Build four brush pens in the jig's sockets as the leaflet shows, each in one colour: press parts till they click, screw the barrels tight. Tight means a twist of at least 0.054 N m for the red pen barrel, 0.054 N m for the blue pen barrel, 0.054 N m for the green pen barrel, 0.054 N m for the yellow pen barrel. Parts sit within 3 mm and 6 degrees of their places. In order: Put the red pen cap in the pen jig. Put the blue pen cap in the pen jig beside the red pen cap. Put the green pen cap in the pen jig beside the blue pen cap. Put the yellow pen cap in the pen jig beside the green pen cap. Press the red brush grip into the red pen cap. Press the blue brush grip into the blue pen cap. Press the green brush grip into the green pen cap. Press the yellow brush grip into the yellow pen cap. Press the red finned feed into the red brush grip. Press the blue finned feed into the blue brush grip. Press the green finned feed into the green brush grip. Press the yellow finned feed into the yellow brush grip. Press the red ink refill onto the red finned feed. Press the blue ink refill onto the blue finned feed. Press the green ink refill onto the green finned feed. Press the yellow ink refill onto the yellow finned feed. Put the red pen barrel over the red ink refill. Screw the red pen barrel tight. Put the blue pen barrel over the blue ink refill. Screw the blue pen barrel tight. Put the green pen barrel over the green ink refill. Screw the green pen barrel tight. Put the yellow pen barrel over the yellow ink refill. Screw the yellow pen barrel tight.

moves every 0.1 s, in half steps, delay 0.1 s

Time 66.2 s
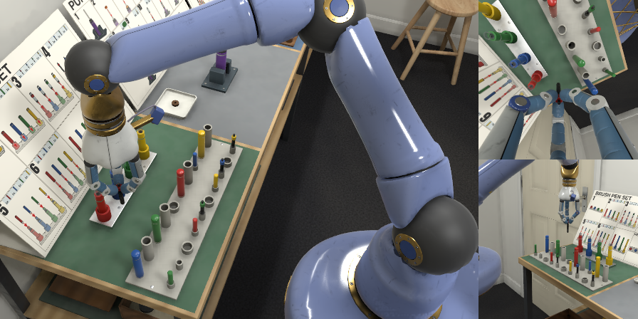C549 R459660371501600499520499402005t500491646i510505647m490505647e535584387

R450504533
R470516520
R488514509
hold
hold
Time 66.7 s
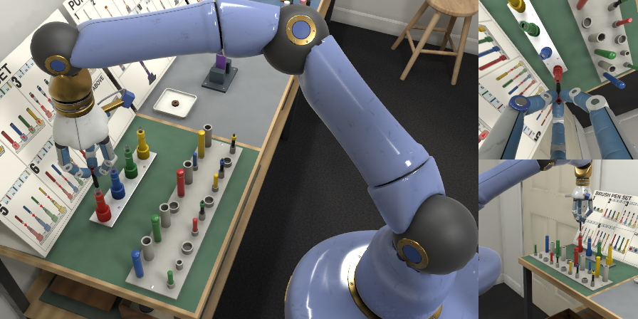C549 R445660379501600500520499402005t500491646i510505647m490505647e526592385

hold
R497502500
R498506499
R500510500
R500510500
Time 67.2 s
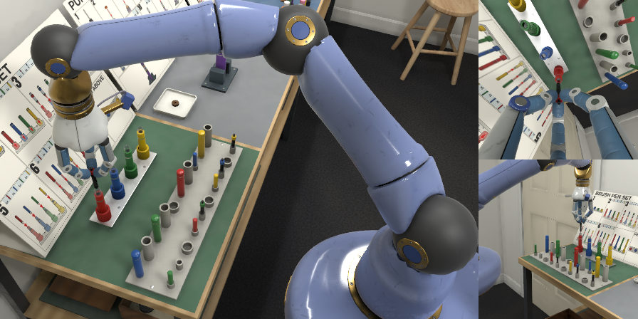C549 R445661379500600500520500402005t500491646i510505647m490505647e526592385

R500508500
R500510500
R502518501
R502526501
R500528500
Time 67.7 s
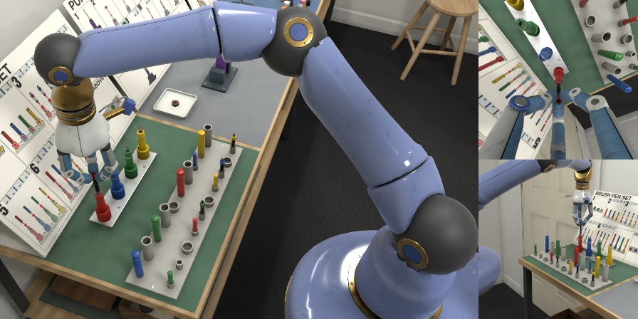C549 R445665380500600500520500402005t500490646i510505647m490505647e526593386

R500530500
R502528501
R502526501
R500518500
R500512500
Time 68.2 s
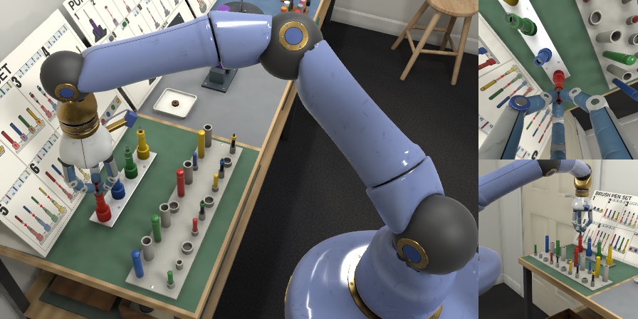C549 R445672380500600500520500402005t500491646i510505647m490505647e525596388

R500508500
R500508500m512495493
R500506500
R500506500
hold
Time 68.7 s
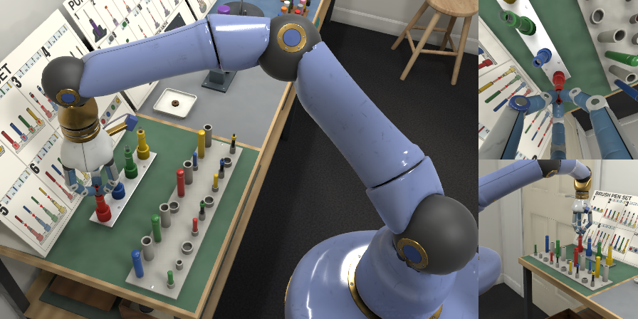C549 R445674380500600500520500402005t500491646i510505646m490506646e525597388

hold
R502502501t500506497i492495495m509496495
R502500501t500502499i497498499m503499499
R500498500t500499500i501500500m499500500
R500498500t500499500i501501500m499500500
R500496500t500498500i502501500m499501500
R502488501t500498500i502501500m499501500
R508468503t500494500i504502500m496503500
R520452510t500494500i504502500m495503500
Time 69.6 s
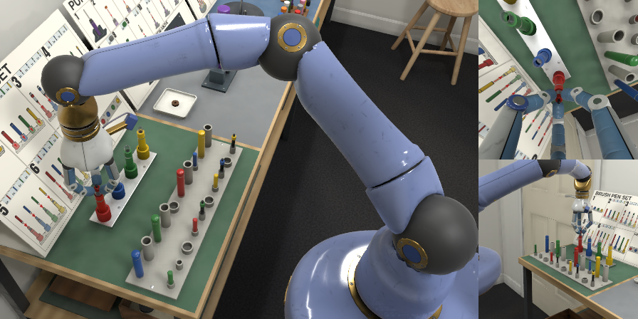C549 R445673380500600500520500402010t500488647i512507647m488507647e525596388

R552462527t500495500m497502500e551458516
R582484544i502501500
R600500553
R601508553
R600514550
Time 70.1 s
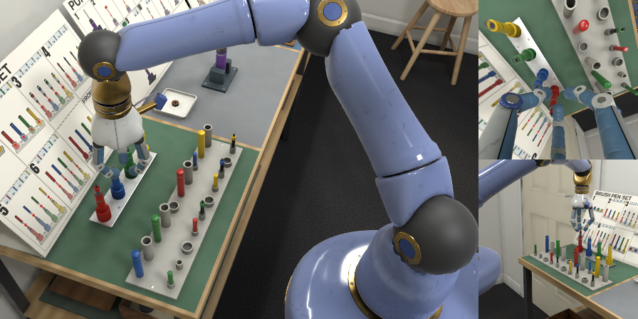C549 R460666388499600501520501402021t500481647i516509647m484509647e540587393

R599518551
R599522551
R599524551e582484511
R598526549
R595530546
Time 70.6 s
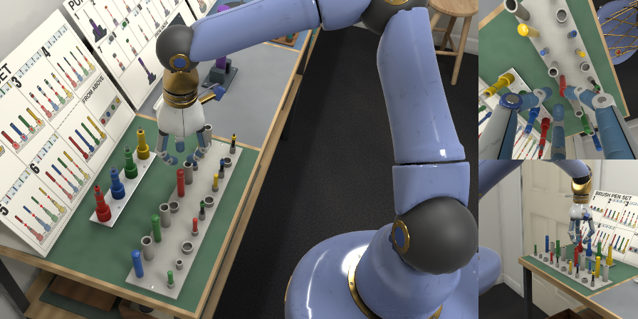C549 R483670400499600500520501402021t500481647i516509647m484509647e563581399

R580540540
R560548530
R532548517
R512542507
R500526500
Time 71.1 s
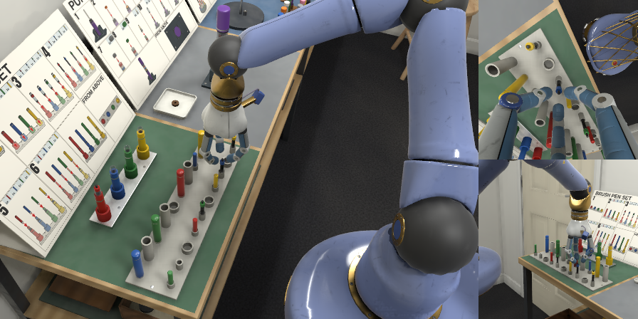C549 R504681410500600500520500402021t500481647i516509647m484509647e577583402

hold
hold
hold
R499500502t500503500i497499500m503498500
R499502502t500505500i495497500m505497500
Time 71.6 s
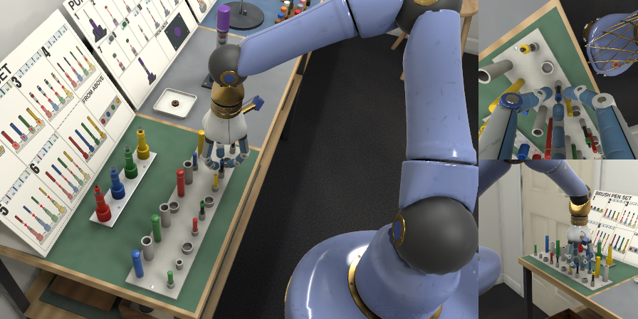C549 R504685410500600500520500402021t500481647i516509647m484509647e576584403

Rt500505500
R500502500t500505500i495497500m505497500
Rt500505500i495497500m505497500
R500496500t500505500i495497500m505497500
R500480500t500502499i497498498m503498498
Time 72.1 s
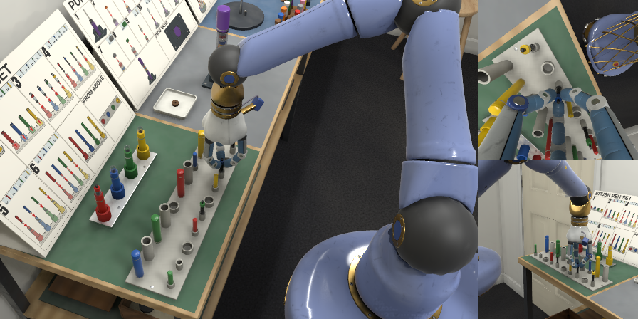C549 R504685410500600500520500402008t500488647i510506648m490506648e576585403

R497462500t500505497i493496495m508495495
R481442496t500508495i489493492m512493492
R458434486t500509495i488494493
R434438478
R419446475t500508496i489494494
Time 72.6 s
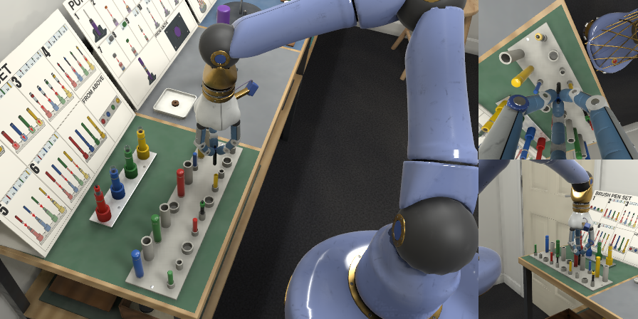C549 R498673408500600500520500402005t500489646i510505646m491505647e575581400

R409454475e426502489
R404460471e420506487
R403466470e418514486
R403470470e418520483
R403474470
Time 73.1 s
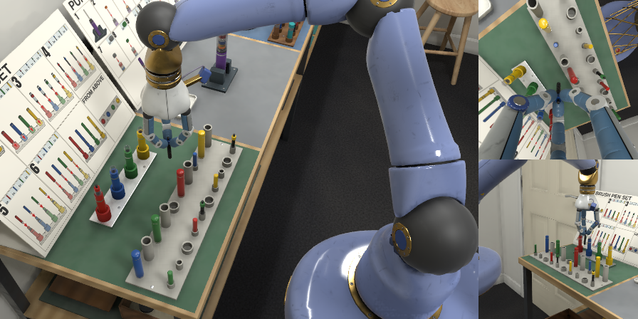C549 R474662401500600500520500402005t500489646i510505647m491505647e556582397

R404478471
R415486474
R427494478
R449506484
R470516490
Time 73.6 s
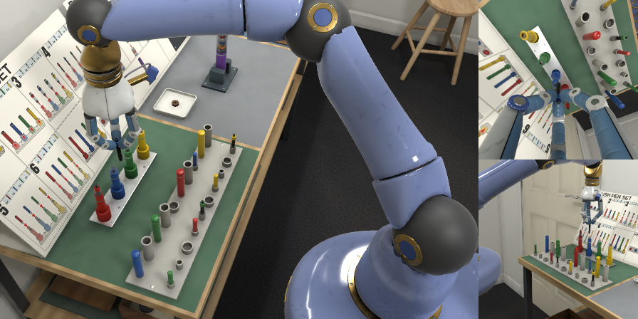C549 R452658394501600500520499402005t500489646i510505647m491505647e535590391

R488512499
hold
R500500500
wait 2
R500502500
R498506499
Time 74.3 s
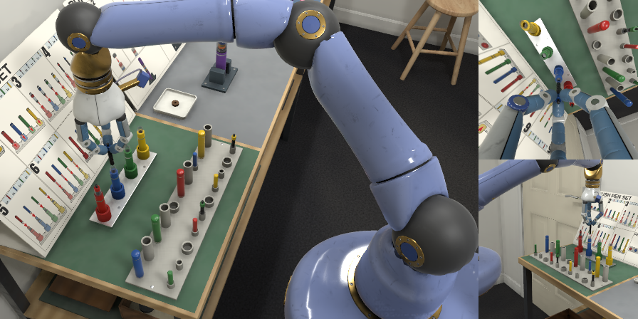C549 R450660394500600500520500402005t500489646i510505647m491505647e531592390

R498508499
R500508500
R500508500
R500510500
R501518498
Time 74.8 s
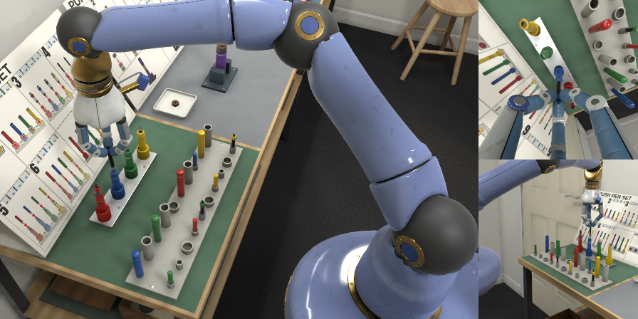C549 R449662394500600500520500402005t500489646i510505647m491505647e531593391

R503526500
R503530500
R500530500
R500528500
R500526500
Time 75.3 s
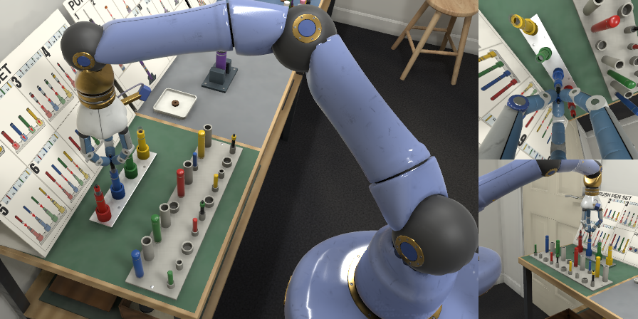C549 R450668393500600500520500402005t500489646i510505647m491505647e530596392

R503520500
R502512501
R502508501
R500506500
R500506500
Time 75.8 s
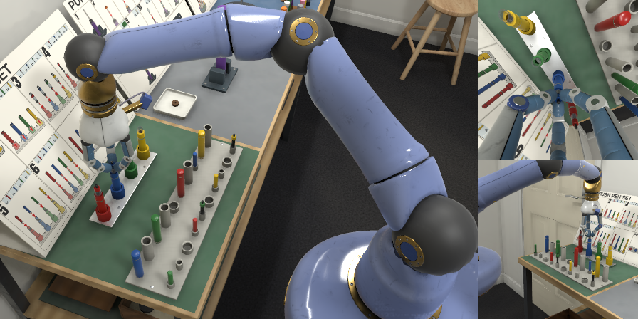C549 R450673393500600500520500402005t500489646i510505647m491505647e530597393

R500506500
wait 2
R500502500t500504498i495497497m506497497
R500500500t500501500i499500500m501500500
Rt500499500i501501500m499500500
R500498500t500498500i501501500m499501500
R500494500t500498500i502501500m498501500
R500488500t500497500i502501500m498501500
